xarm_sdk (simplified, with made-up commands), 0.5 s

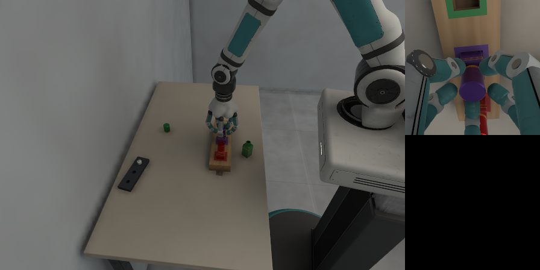R 474 -67 96, -1 0 -100, -65 76 0, 35, tips 0 -26 147, 24 -8 147, 15 21 146, -15 21 147, -24 -8 146. Base. Camera 322 670 771, 22 -69 -68, -96 -29 -2
arm.set_servo_cartesian([474.1, -67.3, 95.7, 179.9, -0.3, -139.4])
arm.set_gripper_position(191)
arm.move_thumb(0.0, -25.9, 146.5)
arm.move_index(24.4, -8.2, 146.8)
arm.move_middle(14.7, 21.1, 146.4)
arm.move_ring(-15.2, 20.6, 146.5)
arm.move_little(-24.4, -7.8, 146.5)
base.move(0.0, 0.0, 0.0)

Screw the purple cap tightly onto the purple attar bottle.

arm.set_servo_cartesian([473.6, -67.5, 95.9, 179.8, -0.5, -116.6])
arm.set_gripper_position(192)
arm.move_thumb(0.0, -26.7, 146.2)
arm.move_index(24.2, -8.2, 146.8)
arm.move_middle(14.6, 21.0, 146.4)
arm.move_ring(-14.8, 21.3, 146.7)
arm.move_little(-25.3, -8.3, 146.9)
